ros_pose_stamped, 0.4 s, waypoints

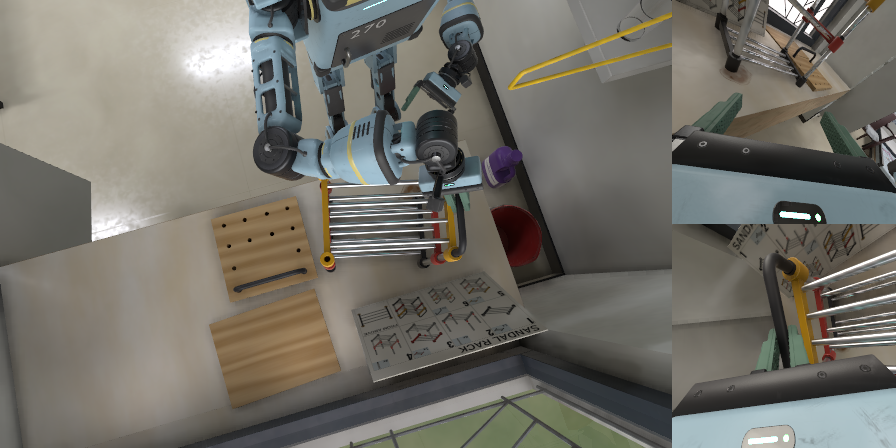R 581 -68 395, 52 24 -82, -33 -83 -45, 14. L 284 52 112, 50 -83 -24, -74 -56 38, 110. Base. Camera 632 -371 1190, -15 6 -99, 41 91 -1
right_pose: {position: {x: 0.5805, y: -0.0677, z: 0.3954}, orientation: {x: -0.927, y: 0.225, z: -0.236, w: 0.185}}
right_gripper: {position: 0.0138}
left_pose: {position: {x: 0.2839, y: 0.0522, z: 0.1123}, orientation: {x: 0.749, y: -0.245, z: 0.465, w: 0.403}}
left_gripper: {position: 0.1100}
base: {forward: 0.0000, left: 0.0000, turn_left: 0.000}

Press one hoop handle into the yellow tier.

right_pose: {position: {x: 0.5799, y: -0.0682, z: 0.3936}, orientation: {x: -0.931, y: 0.224, z: -0.229, w: 0.174}}
right_gripper: {position: 0.0438}
left_pose: {position: {x: 0.2856, y: 0.0522, z: 0.1129}, orientation: {x: 0.749, y: -0.245, z: 0.466, w: 0.403}}
base: {forward: 0.0000, left: -0.0002, turn_left: 0.000}
